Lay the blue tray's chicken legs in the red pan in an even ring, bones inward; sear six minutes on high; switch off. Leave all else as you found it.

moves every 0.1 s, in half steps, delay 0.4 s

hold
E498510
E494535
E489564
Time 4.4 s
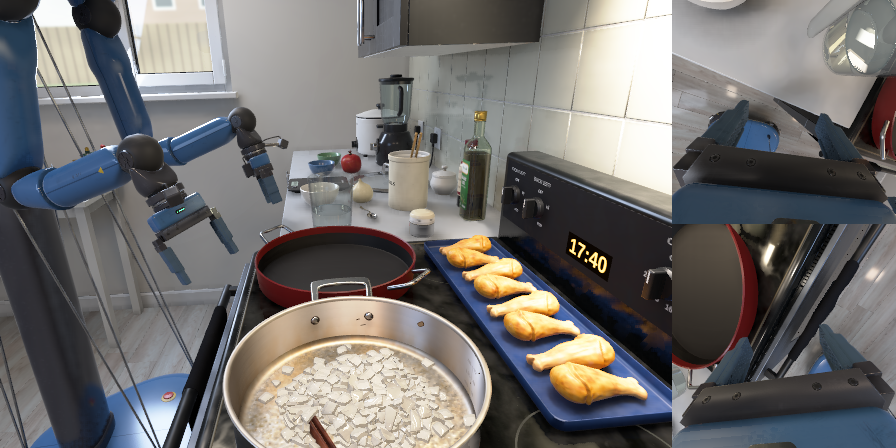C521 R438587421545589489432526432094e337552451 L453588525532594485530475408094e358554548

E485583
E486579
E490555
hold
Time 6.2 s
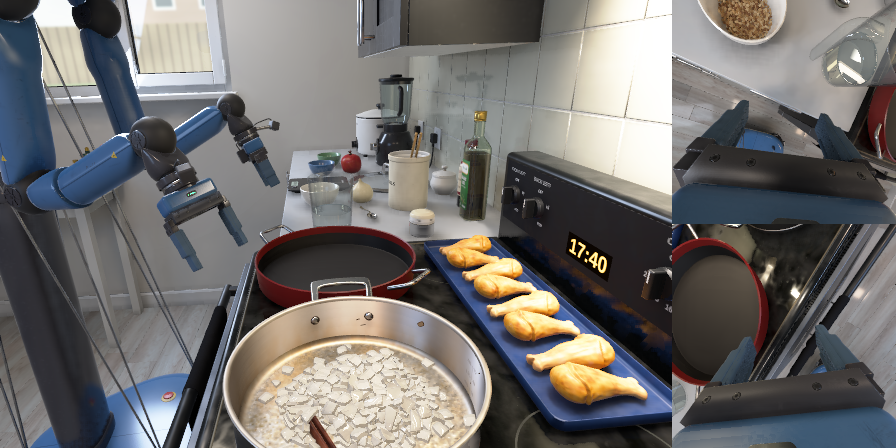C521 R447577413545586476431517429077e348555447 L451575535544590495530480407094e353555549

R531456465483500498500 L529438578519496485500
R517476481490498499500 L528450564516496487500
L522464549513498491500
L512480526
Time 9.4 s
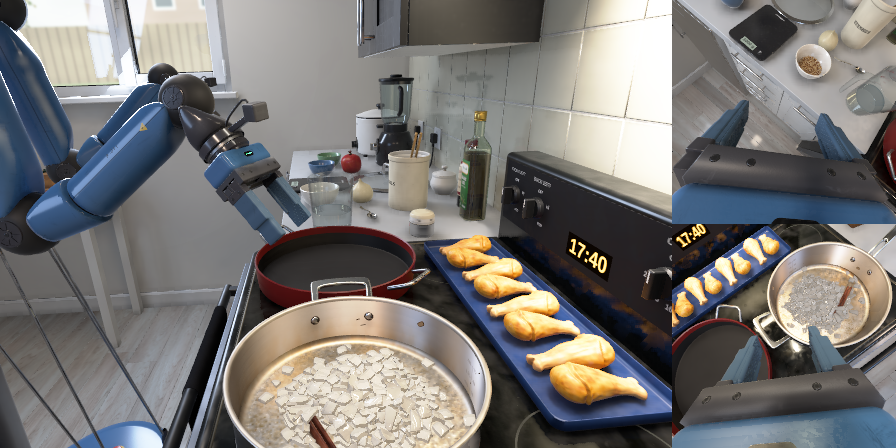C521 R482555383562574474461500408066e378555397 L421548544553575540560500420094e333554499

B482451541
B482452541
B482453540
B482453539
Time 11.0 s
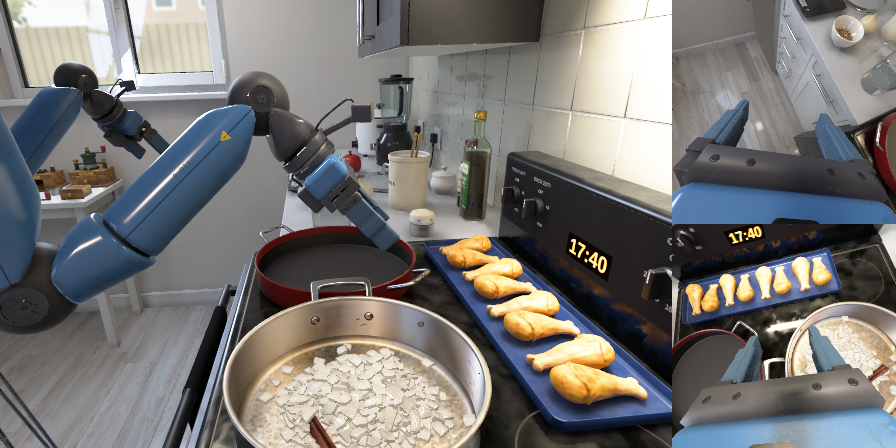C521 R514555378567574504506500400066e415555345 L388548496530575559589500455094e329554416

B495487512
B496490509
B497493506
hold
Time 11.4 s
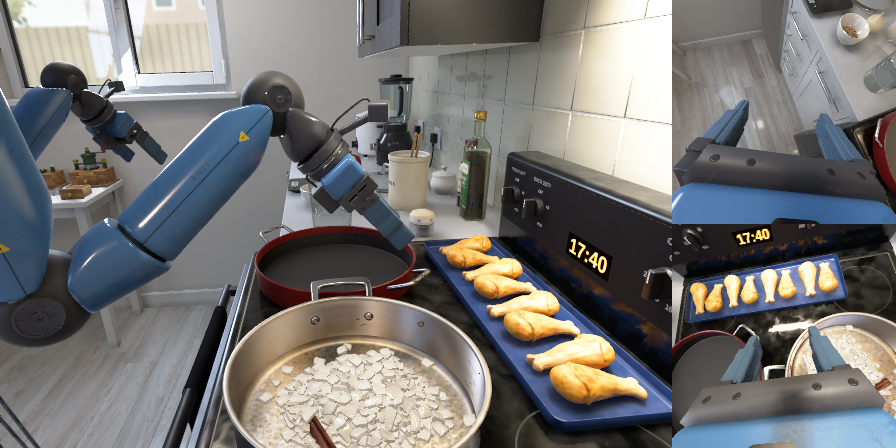C521 R519555379567574508512500401066e421555339 L386548489527575561592500460094e332554405

hold
hold
hold
hold
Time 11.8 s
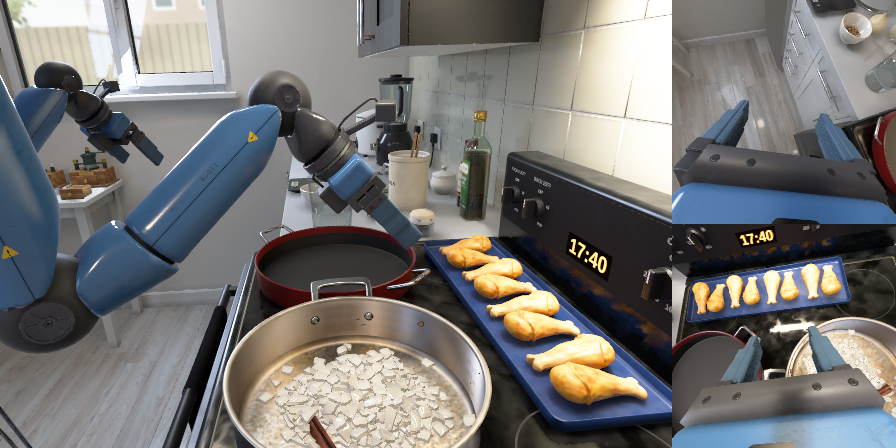C521 R520555379566574509514500401066e425555337 L385548486525575562593500462094e333554400

hold
R524510492499502502500
R549522485500502504500
R571532478500504506500
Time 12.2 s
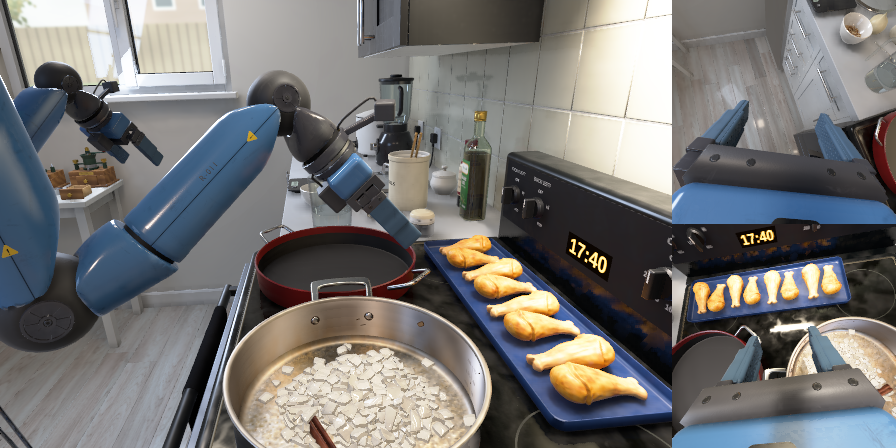C521 R520555379566574509514500401066e425555337 L384548486525575561593500462094e333554400

R586540473500506506500
R591544471500508506500
R593544472500508506500
R591542471500506506500
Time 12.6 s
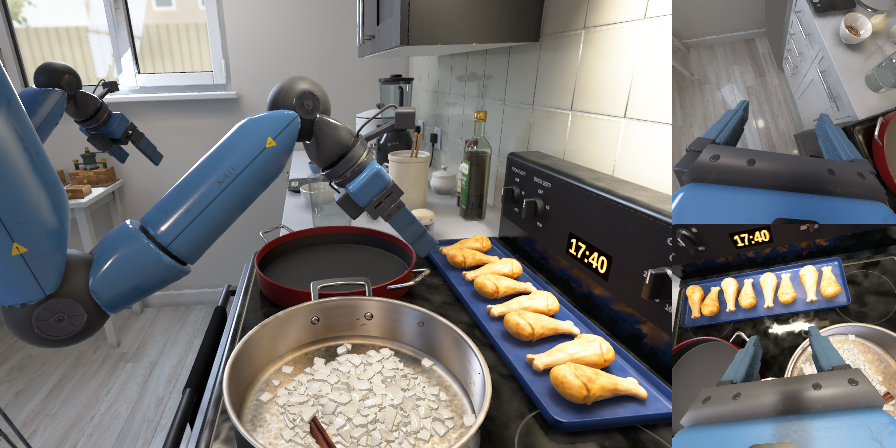C521 R527559377565576508513500401066e428554338 L384548486525575562593500462094e333554400

R591542471500506506500
R591542471500506506500
R588542472500506506500
R574536475499504504500
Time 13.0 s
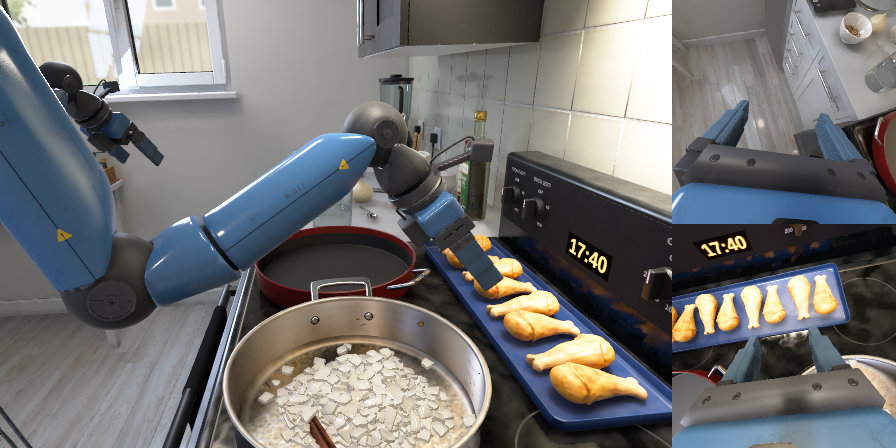C521 R547568371561579505507500400066e440552341 L385548486525575562593500462094e333554400

R557526481499502504500
R530512490
hold
hold
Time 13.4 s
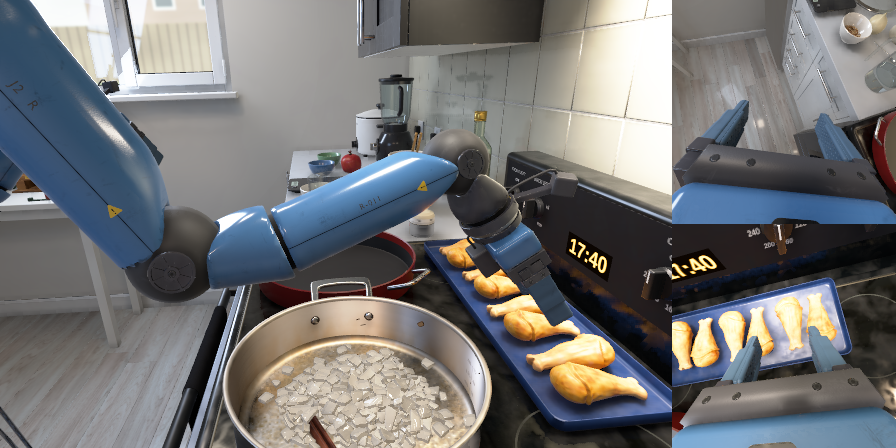C521 R567578365557582502503500400066e456545343 L385548486525575562593500462094e333554400

hold
R500500500
hold
R506510500
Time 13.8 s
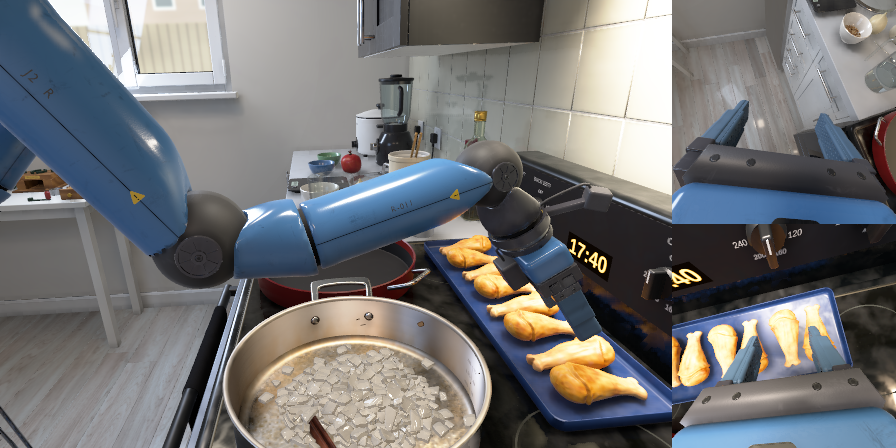C521 R573581363556583501503500400066e463542343 L385548486525575562593500462094e333554400

R517524500501500503500
R523534501500500504500
R525536501500500504500
R525534503
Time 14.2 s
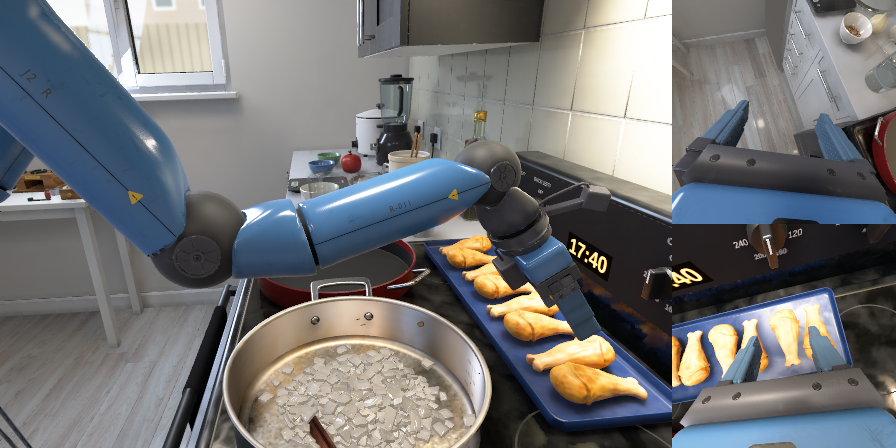C521 R573581363556583501503500400066e463542343 L385548486525575562593500462094e333554400

R521530502
R514524501
R511518504
R510520506
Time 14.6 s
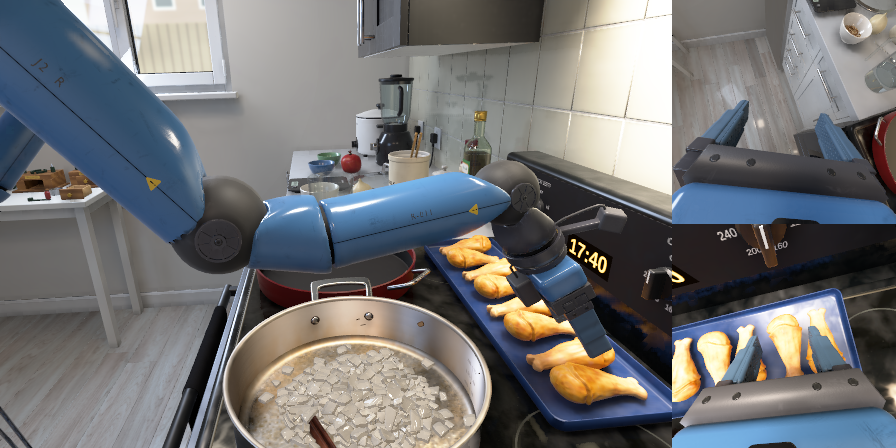C521 R578588363553585501503500400066e468538344 L385548486525575562593500462094e333554400

R513520505
R512516503
hold
R500502500
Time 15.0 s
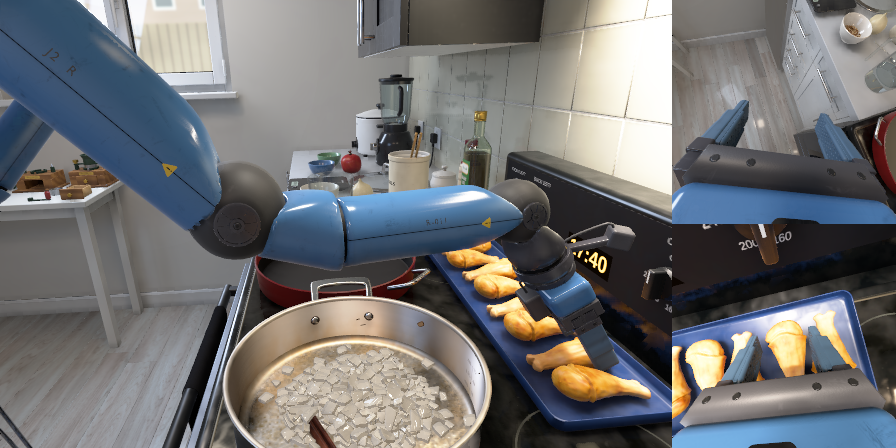C521 R581594364553585502503500400066e472535345 L385548486525575562593500462094e333554400

R498500499500500500496
hold
hold
hold
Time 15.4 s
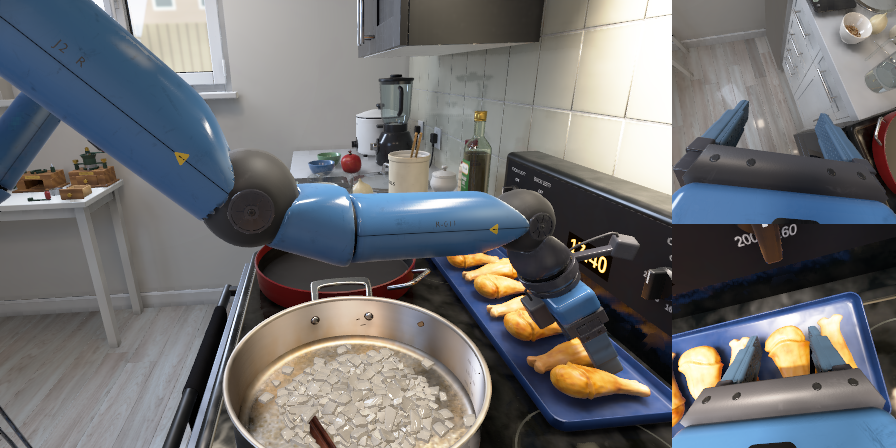C521 R583597364553585502503500400066e475532345 L385548486525575562593500462094e333554400

R500500500500500500496
hold
R500500500500500500496
hold
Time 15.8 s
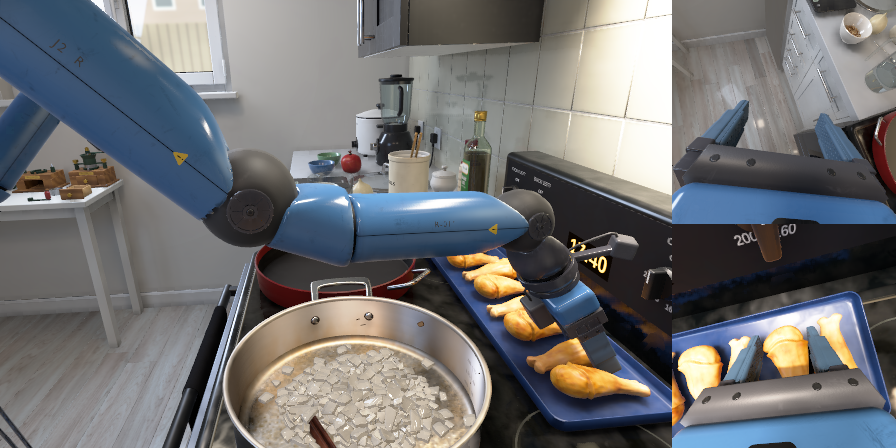C521 R583597364553585502503500400062e475532345 L384548486525575562593500462094e333554400

R498496499
R496484500500500500496
R496468500
R494450500500498500506
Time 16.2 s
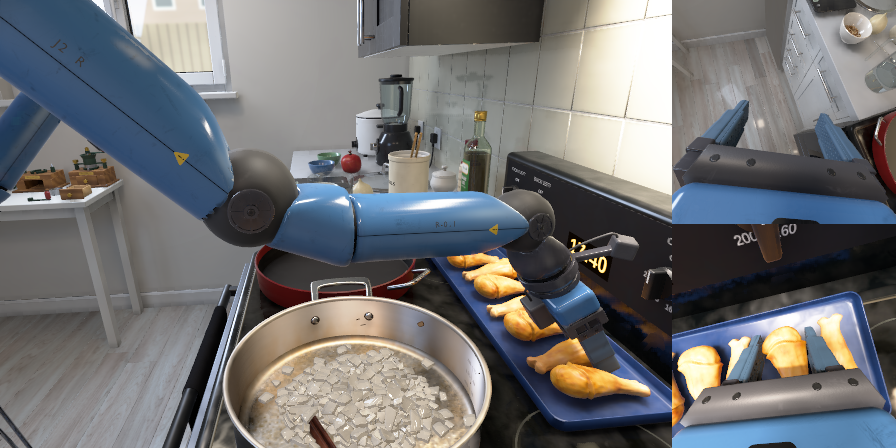C521 R583597364553585502503500400056e475532345 L385548486525575562593500462094e333554400

R492438499
R492446499
R494462500499502502506
R497480501
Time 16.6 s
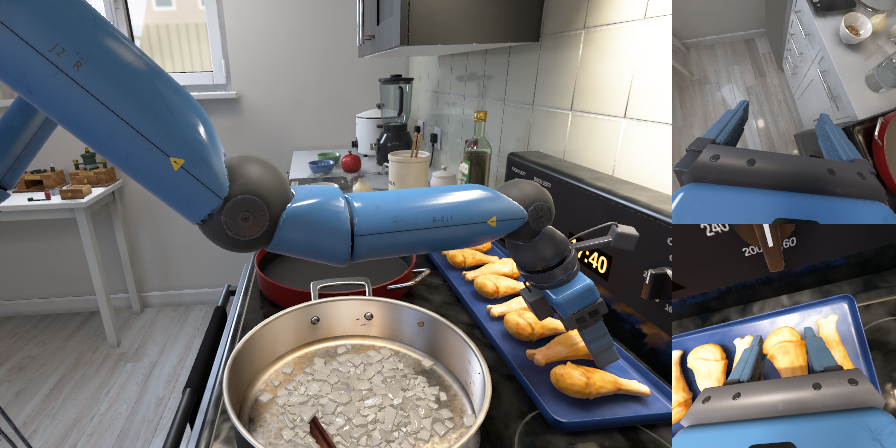C521 R582592364553585502503500400055e474533345 L385548486525575562593500462094e333554400

R502492501500500500500
hold
hold
R483494521500496500500
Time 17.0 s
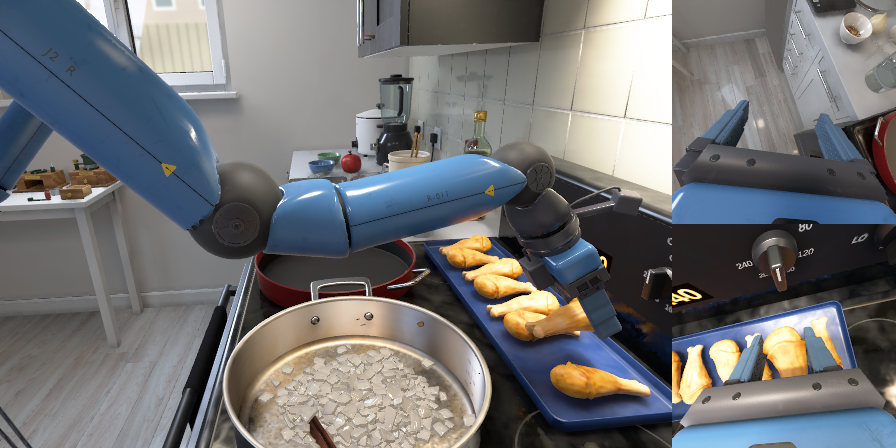C521 R581582364553585501503500400054e472535345 L384548486525575562593500462094e333554400

R467490545500494500500
R453488565499492502500
R444486581499488502500
R442488589500486500500
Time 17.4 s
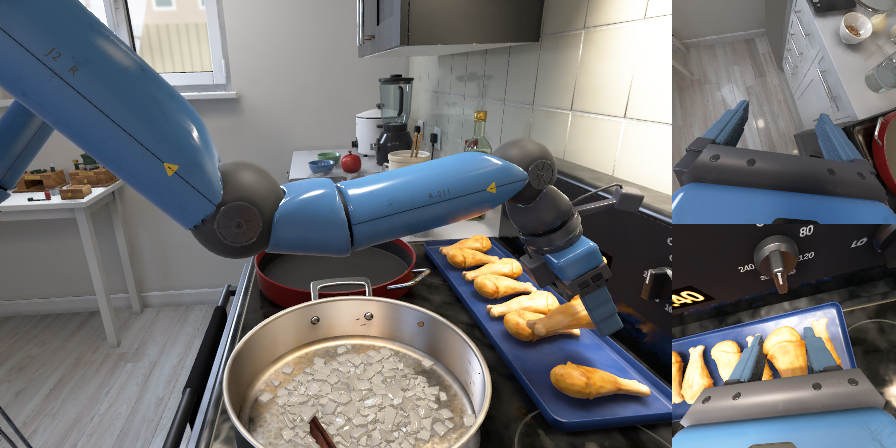C521 R581582365553585502503500400054e472535345 L385548486525575562593500462094e333554400

R440492588500486500500
R439494585499486502500
R440494586499486502500
R440498586500484500500
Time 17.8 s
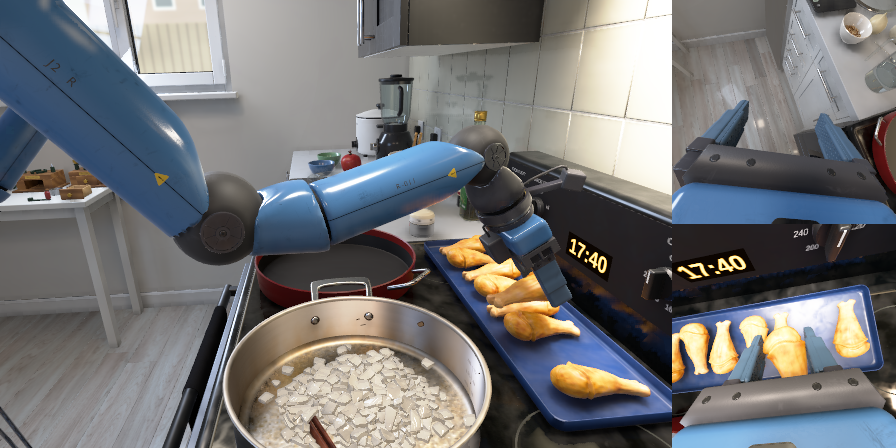C521 R570579381552585506511500401054e466538349 L385548486525575562593500462094e333554400

R440502588500482500500
R438506587502482501500
R439506585502482501500
R439508585500482500500
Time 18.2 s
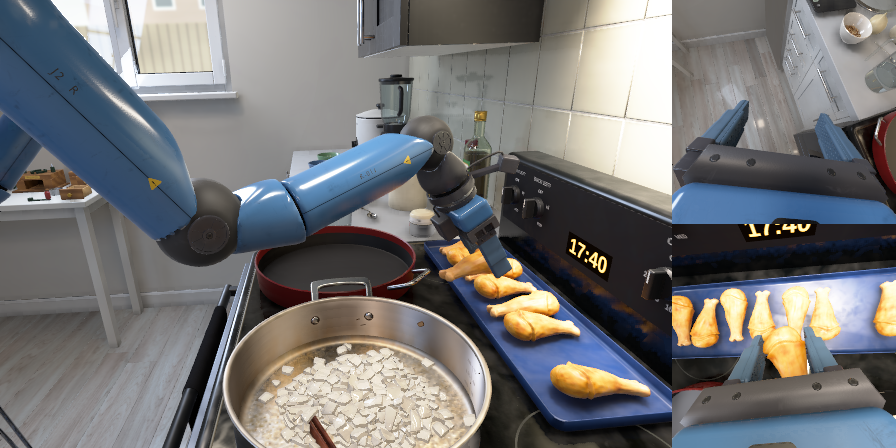C521 R557578400551585510521499402054e459541354 L385548486525575562593500462094e333554400

R440508586500484500500
R440508588500484500500
R438508587502482501500
R437510585502482501500
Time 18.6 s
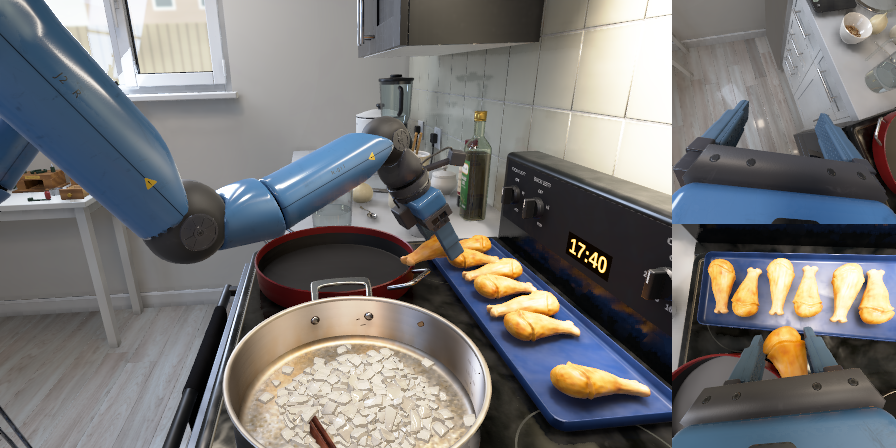C521 R543579419549585518535499406054e453543359 L385548486525575562593500462094e333554400

R439510585500482500500
R439514585500482500500
R443522579502484501500
R464540559503488499500
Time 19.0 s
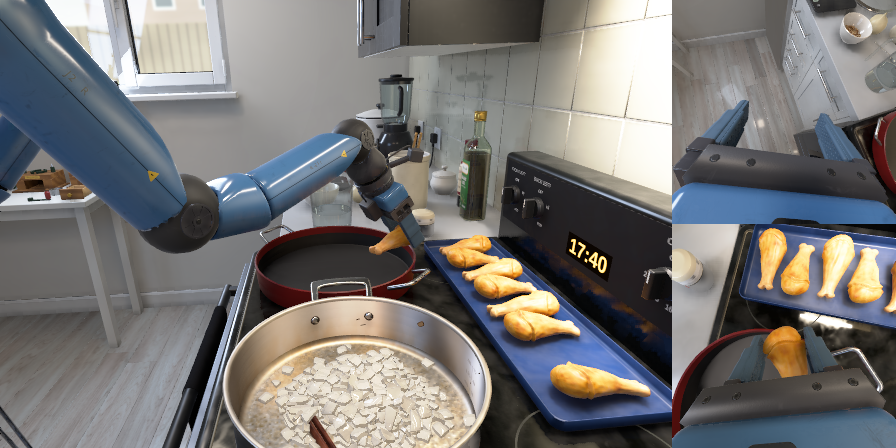C521 R530581438547585524546500411054e449542366 L385548486525575562593500462094e333554400

R485552539503492499500
R495552517
R503538503502500501510
R503520499
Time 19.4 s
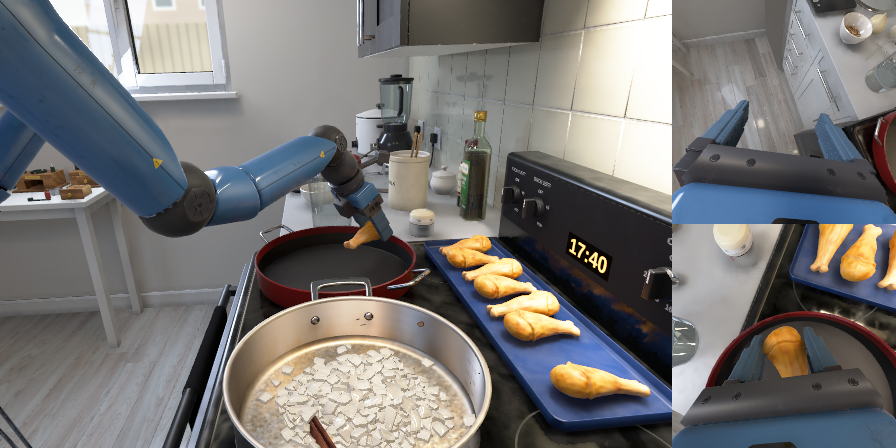C521 R517586456543585530557500418054e446540373 L384548486525575562593500462094e333554400

R501506498500500500500
hold
hold
hold
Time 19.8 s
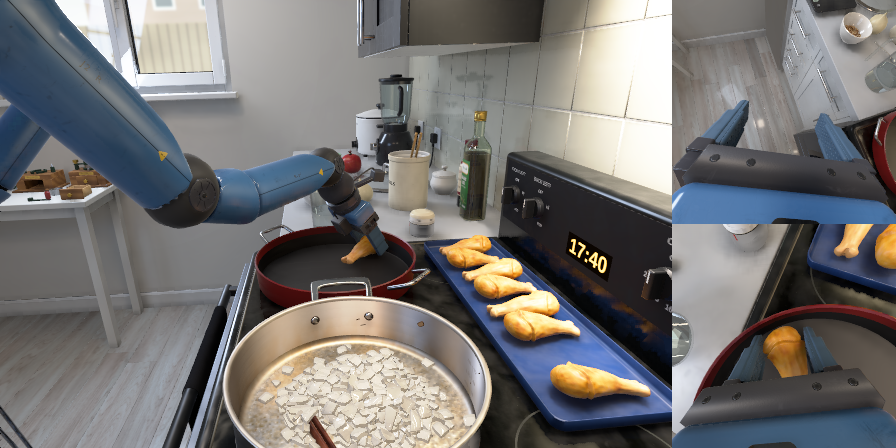C521 R517596460543585532559500419054e446538376 L385548486525575562593500462094e333554400

hold
hold
R497474497
R498448488500502500500
R516442465500508500500
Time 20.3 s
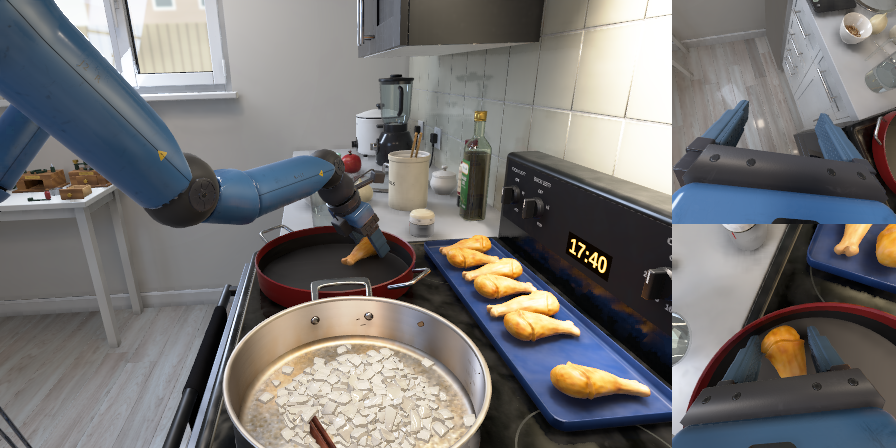C521 R517596460543585532559500419064e447538376 L384548486525575562593500462094e333554400

R539450440501516498500
R555468425501520498500
R564482418500522500500
R568488415500522500500
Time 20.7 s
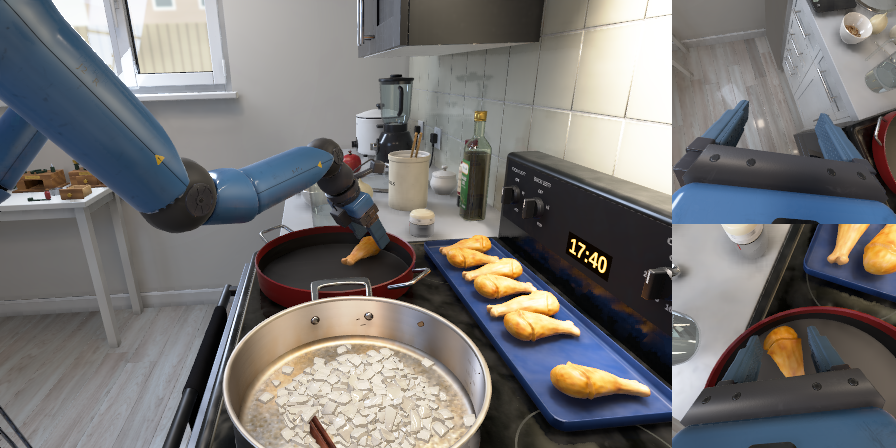C521 R517589458543585531558500418064e446539375 L385548486525575562593500462094e333554400

R568490415499522497500
R568490415499522497500
R565490416501522498500
R565494416501524498500
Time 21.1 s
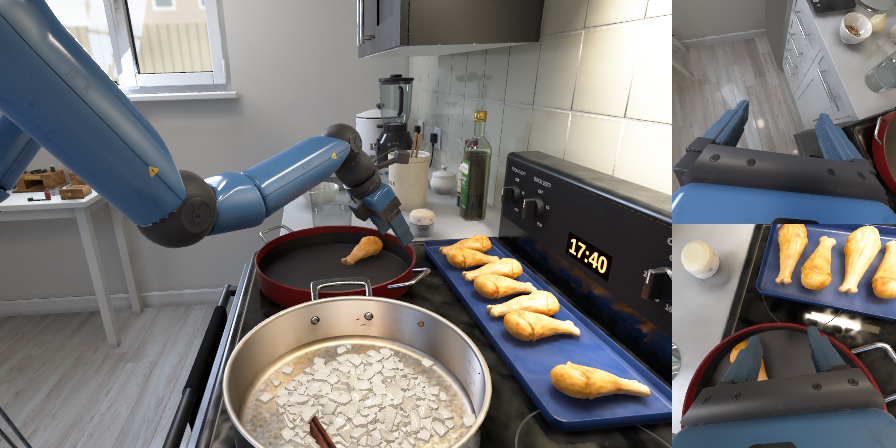C521 R529583441548584525545501411064e448541368 L384548486525575562593500462094e333554400

R564498418499524497500
R556498429499518497500
R543498446501514498500
R522498472
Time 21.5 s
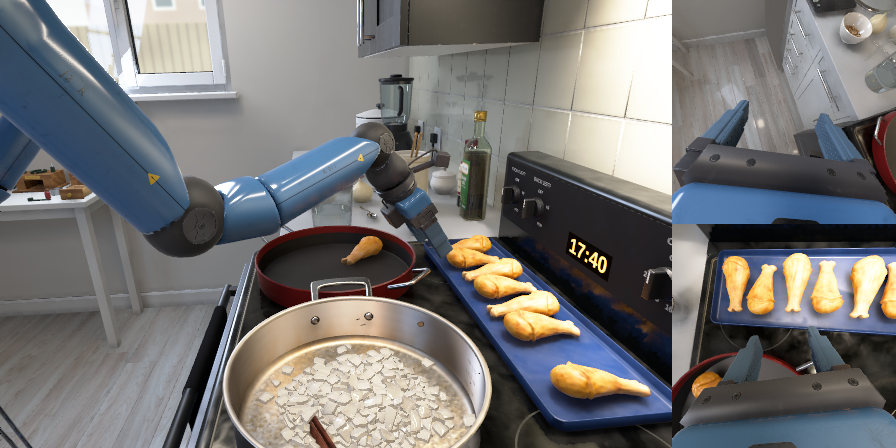C521 R544581423553583516529500404064e452542362 L385548486525575562593500462094e333554400

R506498491
hold
hold
hold
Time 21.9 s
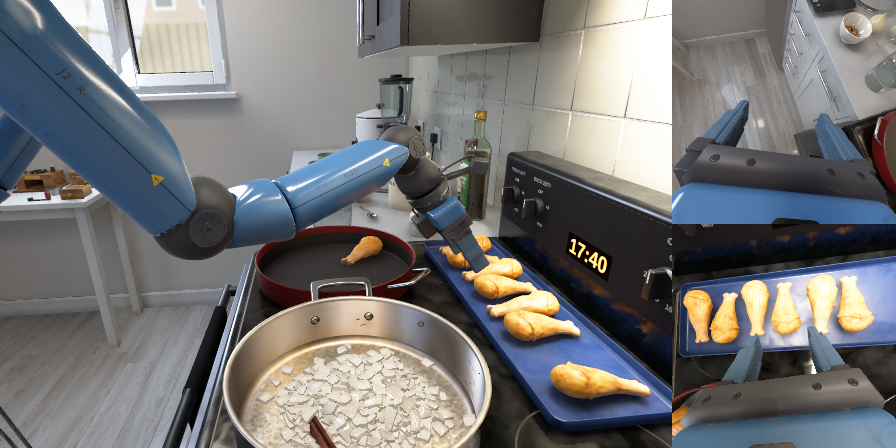C521 R555581409555583510516500401064e456541359 L385548486525575562593500462094e333554400

hold
R512516503500502500500
R522532504
R525536503500502500500
R525534503500502500500
